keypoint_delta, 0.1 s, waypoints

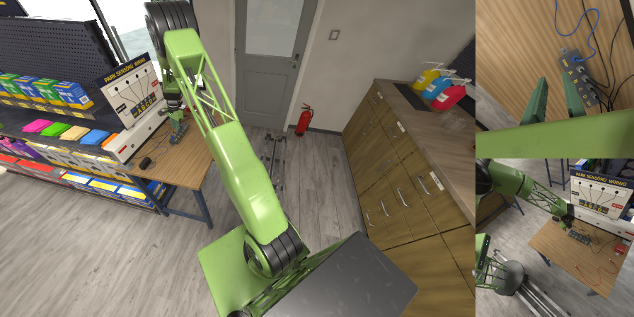R -408 660 828, -16 98 -13, -84 -7 54, 27. Base. Camera 1652, 0 76 65, 100 0 0

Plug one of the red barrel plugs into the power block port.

R512507515493493479494496482 B500500500
